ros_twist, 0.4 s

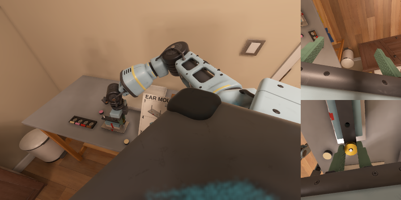R 483 -244 882, 0 0 -100, 53 -85 0, 25. L 459 175 1280, 0 0 -100, 0 100 0, 110. Base. Head -47 44. Camera 91 -60 1430, 49 -53 -69, -74 -68 0

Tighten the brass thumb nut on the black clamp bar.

right_twist: {linear: {x: 0.001, y: 0.000, z: -0.001}, angular: {x: -0.02, y: -0.02, z: -2.10}}
right_gripper: {position: 0.000}
left_twist: {linear: {x: 0.000, y: 0.000, z: 0.000}, angular: {x: 0.00, y: 0.00, z: 0.00}}
left_gripper: {position: 0.110}
cmd_vel: {linear: {x: 0.000, y: 0.000}, angular: {z: 0.000}}
head: {pan: 0.00, tilt: 0.00}
